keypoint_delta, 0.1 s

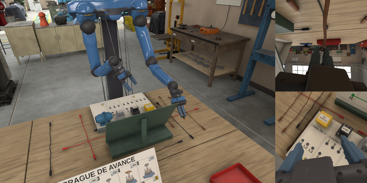R -51 628 1127, 57 79 -23, -37 0 -93, 94. L 284 735 912, 21 53 -82, 97 -18 13, 11. Base. Camera 846, -1 51 86, 100 2 0

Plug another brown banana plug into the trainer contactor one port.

R500500500 L499451481474490486494490494 B500500500
